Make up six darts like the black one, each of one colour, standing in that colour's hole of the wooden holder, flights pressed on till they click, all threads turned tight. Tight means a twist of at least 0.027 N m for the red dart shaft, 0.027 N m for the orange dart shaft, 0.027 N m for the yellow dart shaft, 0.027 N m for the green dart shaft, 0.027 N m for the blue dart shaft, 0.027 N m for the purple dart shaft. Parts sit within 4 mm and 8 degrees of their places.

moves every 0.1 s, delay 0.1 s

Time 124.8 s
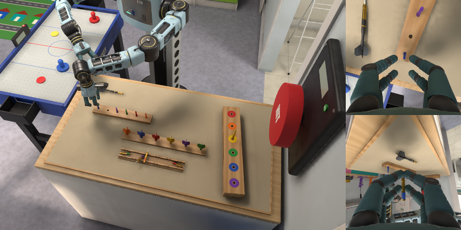C554 R398751516548558434581500559000t519494631i519508630m481510632r481490631e349721625 L405759466500600506506506400022t519519631i519481631m481480631r481520631e476704496

hold
L501499500499500501500
hold
hold
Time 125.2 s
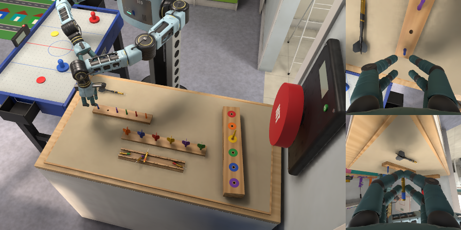C554 R398751516548558434581500559000t519494631i519508630m481510632r481490631e349721626 L404759466499600505506506400022t519519631i519481631m481480631r481520631e473703499

hold
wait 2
L503500500
hold
hold
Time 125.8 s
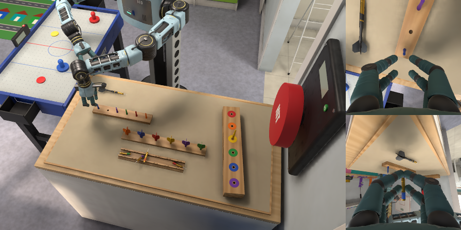C554 R398751516548558434581500559000t519494631i519508630m481510632r481490631e349721626 L404759466499600505506505400022t519519631i519481631m481480631r481520631e473703498

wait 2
L502503501499500500500
L503507501498500500500
L503513501497499500500
L503517501497499499500
